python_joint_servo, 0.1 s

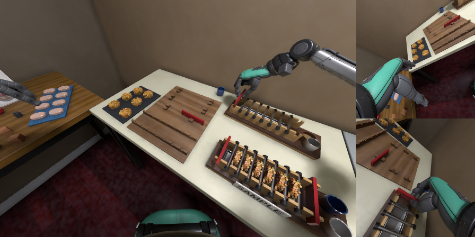R joints 82 64 -67 87 100 -65 -30, 571 -300 105, 0 -1 -100, 67 74 -1, 4, tips 15 37 124, 24 55 125, 6 56 125, -10 42 56, -22 42 51. L joints 70 123 -48 126 124 -60 -20, 346 394 220, 0 -1 -100, -90 43 0, 96, tips 15 12 123, 21 -106 124, 4 -106 125, -13 -107 122, -28 -104 102. Torso joints 234. Base. Camera 143 -3 423, 67 -2 -74, -3 -100 0
right.servo_j([1.430, 1.124, -1.177, 1.515, 1.746, -1.139, -0.531])
right.gripper.move(0.004)
right.move_thumb(0.015, 0.037, 0.124)
right.move_index(0.024, 0.055, 0.125)
right.move_middle(0.006, 0.056, 0.125)
right.move_ring(-0.010, 0.042, 0.056)
right.move_little(-0.022, 0.042, 0.051)
left.servo_j([1.220, 2.155, -0.846, 2.194, 2.173, -1.042, -0.342])
left.gripper.move(0.096)
left.move_thumb(0.015, 0.012, 0.123)
left.move_index(0.021, -0.106, 0.124)
left.move_middle(0.004, -0.106, 0.125)
left.move_ring(-0.013, -0.107, 0.122)
left.move_little(-0.028, -0.104, 0.102)
torso.move(0.234)
base.move(0.000, 0.000, 0.000)

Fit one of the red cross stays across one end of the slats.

right.servo_j([1.420, 1.138, -1.184, 1.545, 1.717, -1.111, -0.512])
right.gripper.move(0.000)
right.move_thumb(0.016, 0.045, 0.121)
right.move_index(0.023, 0.051, 0.124)
right.move_middle(0.006, 0.051, 0.123)
right.move_ring(-0.010, 0.043, 0.056)
